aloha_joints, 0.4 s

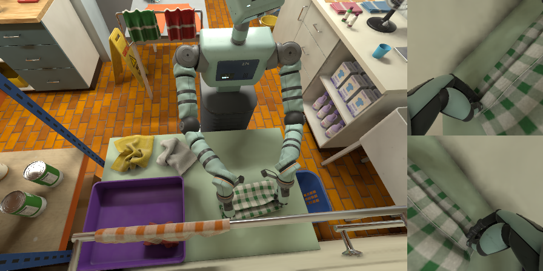R joints 66 13 -23 51 47 -84 46, 677 -93 871, -10 -1 -99, 99 12 -10, 0, tips 12 37 103, 20 44 104, 4 46 104. L joints 58 17 -24 68 47 -99 68, 644 126 870, -11 -1 -99, -99 -12 11, 0, tips 13 -39 101, 14 -50 104, 3 -49 104. Torso joints 241. Base. Camera 790 -212 1716, -50 5 -86, 8 100 1
[1.019, 0.293, -0.412, 1.182, 0.821, -1.729, 1.185, 0.00, 0.013, -0.039, 0.101, 0.014, -0.050, 0.104, 0.003, -0.049, 0.104, 1.160, 0.224, -0.394, 0.886, 0.828, -1.473, 0.796, 0.00, 0.012, 0.037, 0.103, 0.020, 0.044, 0.104, 0.004, 0.046, 0.104, 0.241, 0.000, 0.000, 0.000]

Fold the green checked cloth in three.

[0.993, 0.304, -0.426, 1.228, 0.782, -1.696, 1.194, 0.01, 0.013, -0.034, 0.103, 0.017, -0.047, 0.104, 0.003, -0.050, 0.104, 1.126, 0.236, -0.403, 0.946, 0.797, -1.444, 0.807, 0.10, 0.013, 0.029, 0.105, 0.018, 0.050, 0.106, 0.003, 0.050, 0.105, 0.241, 0.000, 0.000, 0.000]
